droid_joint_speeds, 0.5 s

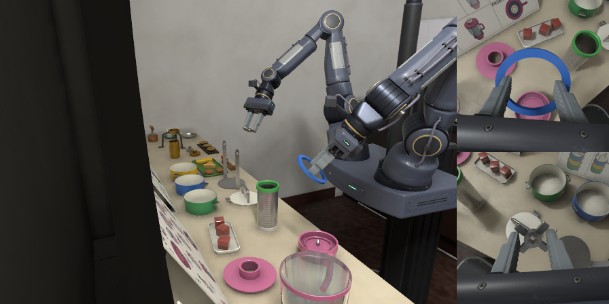R joints -20 1 -36 124 31 29 99, 430 -241 257, 53 37 -76, 57 -82 0, 33. L joints -36 0 -51 122 25 30 106, 432 243 271, 53 -37 -77, -58 -82 0, 53. Torso joints 513. Base. Camera 854 943 572, -26 -92 -31, -96 28 -3

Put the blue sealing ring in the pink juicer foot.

[0.00, 0.00, 0.00, 0.00, 0.00, 0.00, 0.00, 0.76, 0.00, 0.00, 0.00, 0.00, 0.00, 0.00, 0.00, 0.48, 0.000, -0.063, 0.166, 0.080]
